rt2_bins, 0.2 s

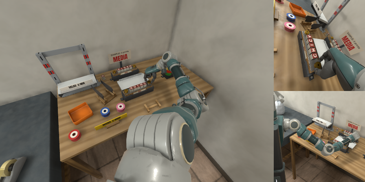R 187 -703 886, 1 1 -100, 100 5 1, 11, tips 16 30 124, 15 66 125, 7 45 62, -10 43 56, -22 42 51. Base. Head -72 47. Camera 75 -83 1445, 22 -65 -73, -95 -32 0

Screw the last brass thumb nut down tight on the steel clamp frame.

0 128 128 126 128 128 128 255 128 128 128 128 128 128 128 128 128 128 128 128 128 128 128 128 128 128 128 128
